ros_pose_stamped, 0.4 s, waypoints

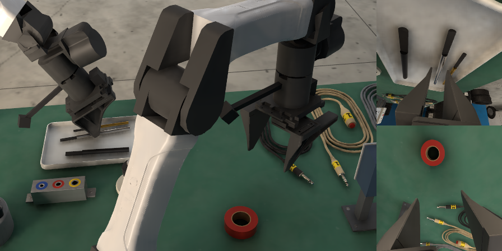R 399 -295 121, -5 -5 -100, 2 100 -5, 75. L 288 80 22, 41 -24 -88, 51 86 0, 26. Camera -103 -647 664, 53 58 -62, 73 -69 -2
right_pose: {position: {x: 0.3986, y: -0.2952, z: 0.1208}, orientation: {x: -0.012, y: -0.999, z: 0.023, w: 0.023}}
right_gripper: {position: 0.0750}
left_pose: {position: {x: 0.2879, y: 0.0801, z: 0.0220}, orientation: {x: 0.255, y: 0.935, z: -0.066, w: 0.238}}
left_gripper: {position: 0.0255}

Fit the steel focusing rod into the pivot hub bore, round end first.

left_pose: {position: {x: 0.2899, y: 0.0793, z: 0.0177}, orientation: {x: 0.254, y: 0.934, z: -0.066, w: 0.243}}
left_gripper: {position: 0.0019}
